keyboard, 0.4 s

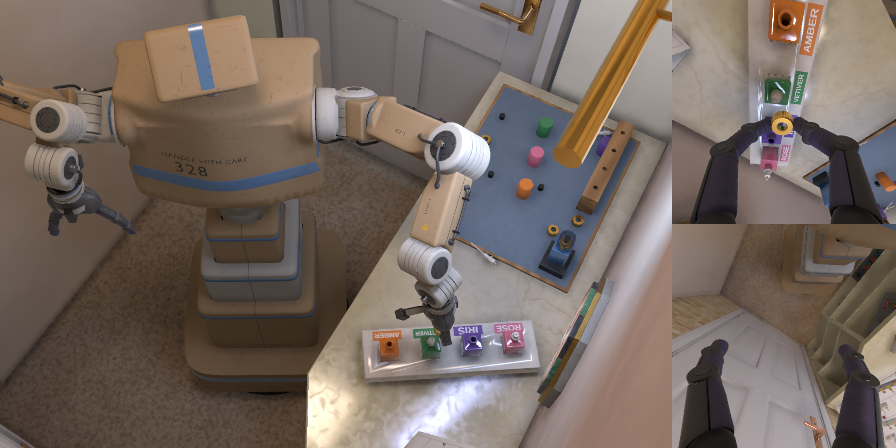R -497 1361 725, 0 100 0, 100 0 0, 126, tips 0 -74 146, 0 74 147. L 184 1589 609, 11 99 3, -23 0 97, 21, tips 0 17 146, 0 -20 146. Base. Camera 2571, -2 88 47, 100 2 0

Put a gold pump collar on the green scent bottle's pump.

R> d2 r1 w2 L> d2 w2 x15 B 5 -9 -0.8
